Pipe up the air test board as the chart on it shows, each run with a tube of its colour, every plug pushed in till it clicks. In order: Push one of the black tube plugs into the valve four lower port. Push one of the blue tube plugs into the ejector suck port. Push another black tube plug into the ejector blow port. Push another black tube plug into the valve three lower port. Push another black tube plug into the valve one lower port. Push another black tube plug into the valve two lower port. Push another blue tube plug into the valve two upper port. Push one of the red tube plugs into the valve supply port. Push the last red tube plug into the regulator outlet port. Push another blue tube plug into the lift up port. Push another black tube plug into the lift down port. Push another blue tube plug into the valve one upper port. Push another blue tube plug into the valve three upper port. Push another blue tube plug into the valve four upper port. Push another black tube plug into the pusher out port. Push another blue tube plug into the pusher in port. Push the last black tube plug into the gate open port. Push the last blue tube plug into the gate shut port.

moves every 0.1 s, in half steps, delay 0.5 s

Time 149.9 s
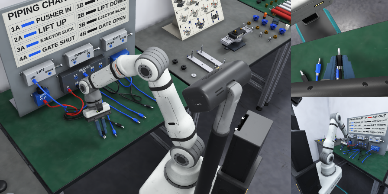C543 R465792495522588458412500452013e515683482

R455442533498570501500
R456448535498570501500
R456454532500570500500
R458456534501570502500
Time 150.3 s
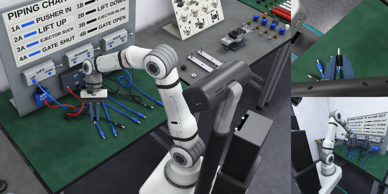C543 R456776501500588452400500500013e522681482

R456464535501570502500
R456470535500570500500
R458476534500570500500
R458480534501572502500
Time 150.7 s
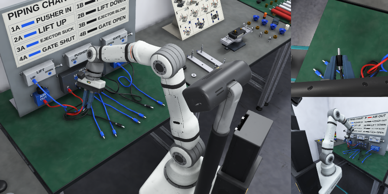C543 R446764508477587457412500548013e528678480

R458484534501572502500
R458488534501570502500
R456490535500570500500
R456492535501570502500
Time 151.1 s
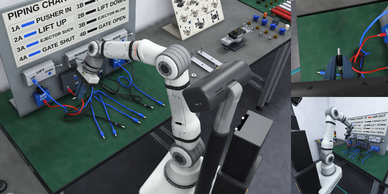C543 R437757515459587474446500584013e531677477

R455494537501570502500
R455496540501572502500
R449506549500572500500
R446514556500568500500
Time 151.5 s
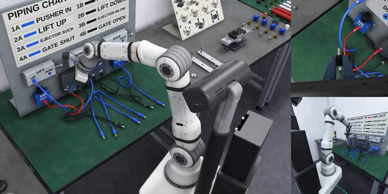C543 R428754522451587497493500600013e531676474

R454520553501554502500
R466518540501538502500
R483510521
R494504509500506500500
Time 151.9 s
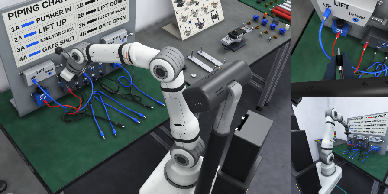C543 R419752529455587521542499591013e525678475

hold
R502498499
hold
R498498504
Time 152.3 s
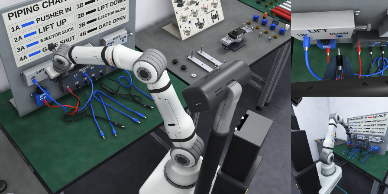C543 R410756539467587537573499568013e511684479

R496498508498500501500
R494500509
R494500509
R495498511
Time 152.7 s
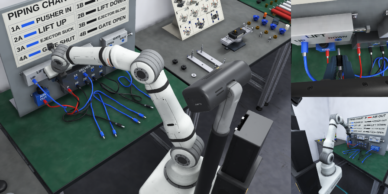C543 R409756540467587538575499566013e510685480

R493498512
R492498510
R491500508
R493500507
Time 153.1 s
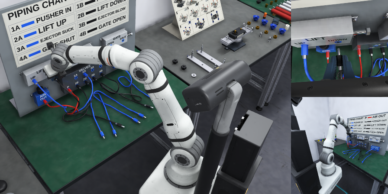C543 R408756542467587537575500566013e509686481

R494500509
R492498510
R492500510
R492500513
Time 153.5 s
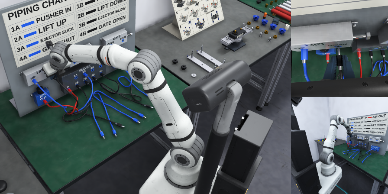C543 R406756544467587537575500566013e507687482

R492500513
R492500513
R490500514
R490500517
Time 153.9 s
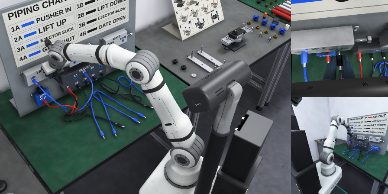C543 R405756545467587537575500567013e506688483

R486500519
R486500519
R485502520
R482502524
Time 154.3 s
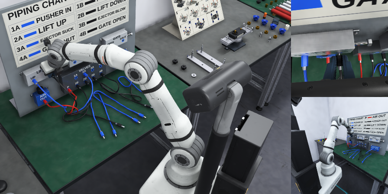C543 R403756546468587536575500566013e504689484

R498502504501500502500
R498502504502500503500
hold
hold
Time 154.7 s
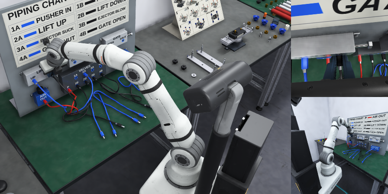C543 R403756547469588535575500566013e502691486

hold
hold
R496500505504500502500
hold
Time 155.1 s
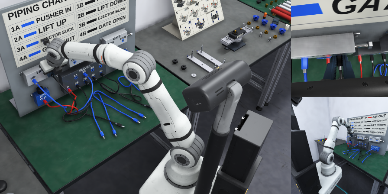C543 R403756547468588535575500567013e503690485

hold
R498500501500500500500
hold
hold
hold
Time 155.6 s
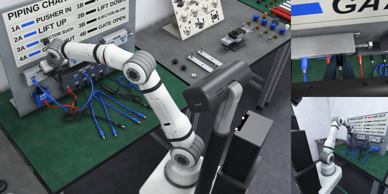C543 R403756547468588536575500566013e503690485

R500500500500500500500
hold
hold
hold
R500500500500500500515
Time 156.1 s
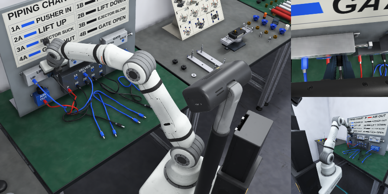C543 R403756547468588536575500566013e503690485

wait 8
R506486494502500503500
R516468484
R535454466501486502500
R552456448500466500500
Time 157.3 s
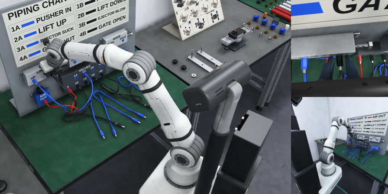C543 R403756547468588536575500566028e503690485

R560470442500446500500
R558488444500436500500
R554504451500430500500
R551510454500428500500
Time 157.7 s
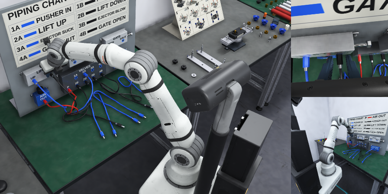C543 R404753546467587537575500566028e505688484

R552510455500428500500
R550514456500430500500
R549518458499430498500
R549524458499428498500
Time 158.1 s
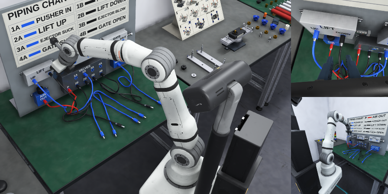C543 R415747535456587524549500587028e521680478

R546530461500428500500
R546536464498428501500
R544542465499428498500
R541548468499428498500
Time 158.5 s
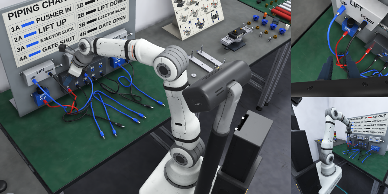C543 R426749526450586501501500600028e530677475

R540556470500430500500
R538564474500430500500
R536570475500430500500
R535574476499428498500
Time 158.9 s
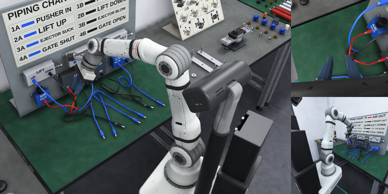C543 R436755518455586476452500588028e531677477

R536574478499428498500
R534574479500430500500
R534574479500430500500
R534576479500430500500
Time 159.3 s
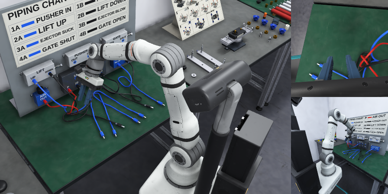C543 R444766512473586457416500554028e526679483

R528564484499440498500
R521544488500456500500
R512522492500476500500
R505510497500490500500
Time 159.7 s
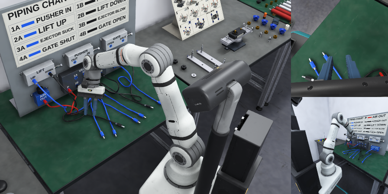C543 R451781507497586449400500506028e516685488

hold
hold
hold
hold
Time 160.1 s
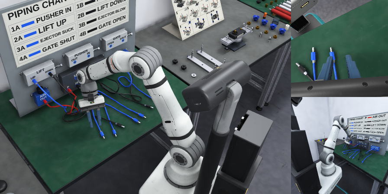C543 R457794504519586452407500465028e508689490

R517510496507496503500
R532526493511490505500
R533540492511490505500
R521550495508492504500
R511542498
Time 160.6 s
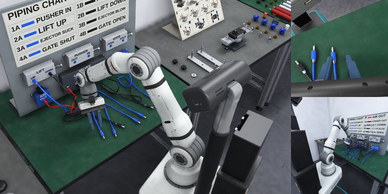C543 R458796504521586453408500460028e507690491

R504528499
R501514502
hold
hold
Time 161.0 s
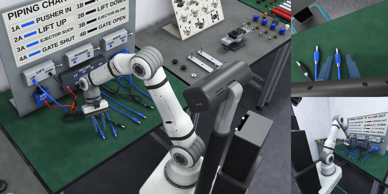C543 R462800503521589459410500456028e509688489

R498500501
R498498504
R497498507
R497500507
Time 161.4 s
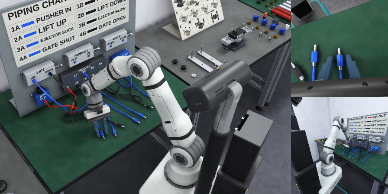C543 R464807503520589460411500454028e507689490

R498500504
hold
hold
hold
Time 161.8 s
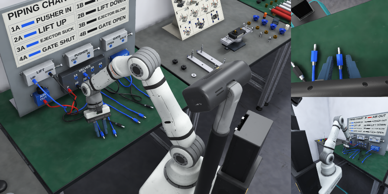C543 R463807503520590460411500454028e507690490

R500500500500500500472
hold
hold
hold
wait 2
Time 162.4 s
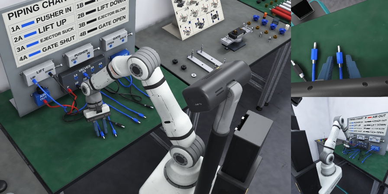C543 R463807504520590460411500454028e507690490

hold
hold
R500484500
R500460500
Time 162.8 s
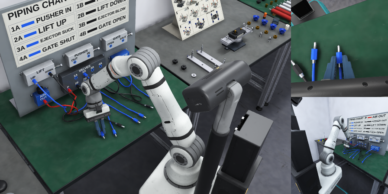C543 R463807504520590460411500454012e507690491

R496436508500512500500
R491426523499538498500
R484430537497560499500
R480442542497568499500
R479456543497570499500
R480462545498572501500
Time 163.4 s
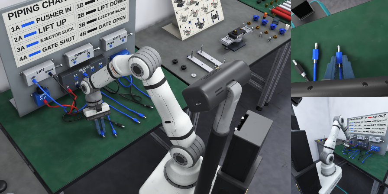C543 R463803504520590460411500455011e508689489

R480466545498572501500
R481468544498572501500
R480472545500570500500
R480474545500570500500
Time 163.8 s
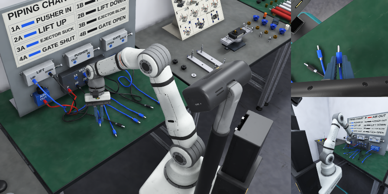C543 R460789510505589455401500489011e516685489

R480478545499572503500
R480482545499572503500
R481484547499572503500
R480488545498570501500
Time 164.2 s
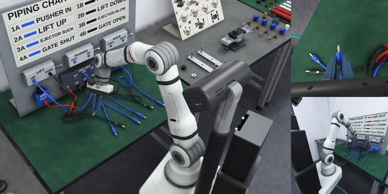C543 R455782519482588457408500539011e523682490

R481492547501570502500
R480496545501572502500
R480498545501572502500
R481500547501572502500
